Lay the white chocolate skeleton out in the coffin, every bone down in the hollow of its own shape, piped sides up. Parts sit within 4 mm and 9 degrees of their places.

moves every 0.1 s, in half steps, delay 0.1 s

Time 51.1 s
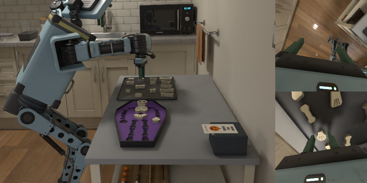C518 R504630727500600499469499405043e499563650 L435557828500600499531499405110e360523828

hold
R500502500
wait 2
R500500500500500500486
hold
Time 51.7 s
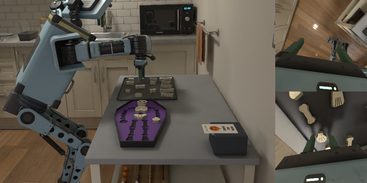C518 R504631727500600499469499405043e499563650 L435557828500600499531499405110e360523828

hold
hold
R500498500
R500486500
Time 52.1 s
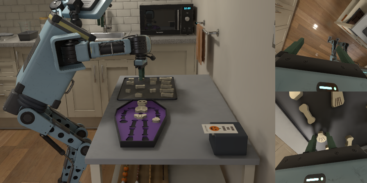C518 R504631727500600499469499405033e499563650 L435557828500600499531499405110e360523828

R500470496500498500500
R497456482500490500500
R494452462500480500500
R492462431500474500500
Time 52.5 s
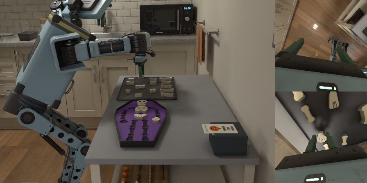C518 R504624724501600499474500403033e499561648 L435557828500600499531499405110e360523828

R487478407500468502500
R486490393500466502500e492490395
R484498391498466502500e486492393
R484500391498466500500
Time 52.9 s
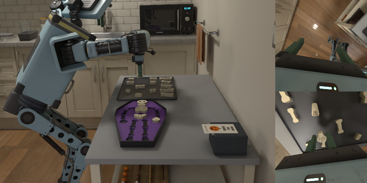C518 R501619701501600500500500400033e498557624 L435557827500600499531499405110e360523828

R484502391500466500500
R484500391500466500500
R484502391498466502500
R486500391498466502500e444506399
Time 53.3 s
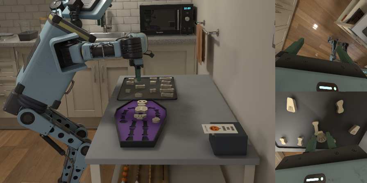C518 R498620677501600500526500403033e490559600 L435557827500600499531499405110e360523828

R486500391498466500500e434504400
R484500391500466500500
R484502391500466502500
R484500391498466500500
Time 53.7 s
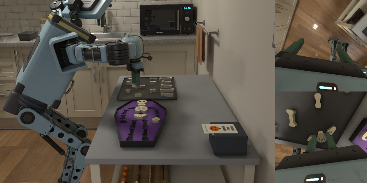C518 R495620654501600501549500413033e473562579 L435557828500600499531499405110e360523828

R484500391498466500500
R484500391498466500500
R486500393500466502500
R484500393500466502500
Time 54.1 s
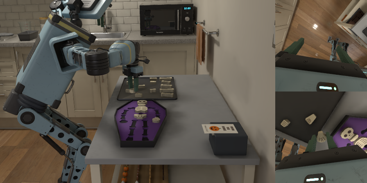C518 R492620630501600501570500428033e451567564 L435557828500600499531499405110e360523828

R484500391498466500500
R484500391498466500500e397526474
R486500391500464500500e403532482
R486500393500464500500
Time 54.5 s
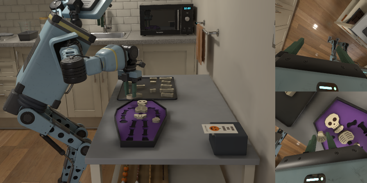C518 R488619607501600501586500448033e428573557 L435557828500600499531499405110e360523828

R484502391498466500500
R484502391498466502500
R486500391498466500500e444512503
R486500393500464500500e448512503
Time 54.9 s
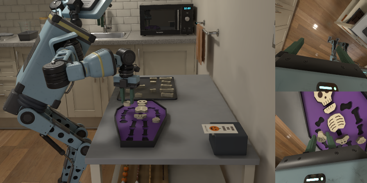C518 R485620583500600501596500471033e413576557 L435557828500600499531499405110e360523828

R486502399500464500500e460508504
R487506411498466500500e472508504
R490510429498466500500
R495514454498470500500
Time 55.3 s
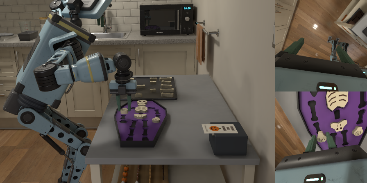C518 R483621564501600501600499497033e406577558 L435556828500600500531499405110e360522828

R496518472498478502500
R499510488500488500500
hold
R500500500
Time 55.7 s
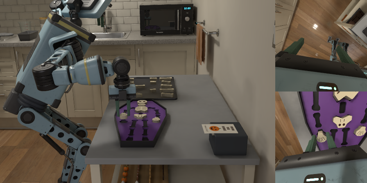C518 R482623560500600501600500507033e405577558 L435557828500600499531499405110e360523828

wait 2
R500506500
R500512500
R500516500
R500516500500500498500
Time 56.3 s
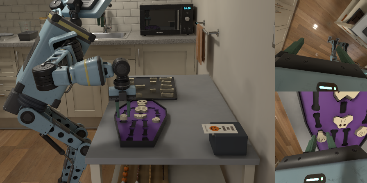C518 R482625560500600501600500507033e405577558 L435557828500600499531499405110e360522828

R500516500
R500514500
R500510500
R500506500
